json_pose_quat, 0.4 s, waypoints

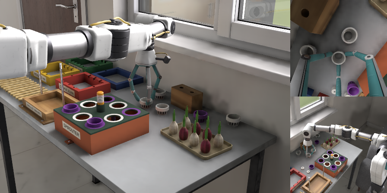R 736 49 32, 0 0 -100, -100 -2 0, 48, tips 0 -31 199, 27 16 199, -26 15 200. Base. Camera -128 -1004 605, 59 72 -38, 78 -63 0
{"arm": {"position": [0.736, 0.049, 0.032], "rotation": [0.000, -0.713, 0.701, 0.001], "gripper": 0.048, "thumb": [0.000, -0.031, 0.199], "index": [0.027, 0.016, 0.199], "middle": [-0.026, 0.015, 0.200]}, "base": [0.000, 0.000, 0.000]}

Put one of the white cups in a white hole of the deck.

{"arm": {"position": [0.737, 0.049, 0.031], "gripper": 0.030, "thumb": [0.000, -0.023, 0.198], "index": [0.018, 0.010, 0.198], "middle": [-0.015, 0.009, 0.197]}}
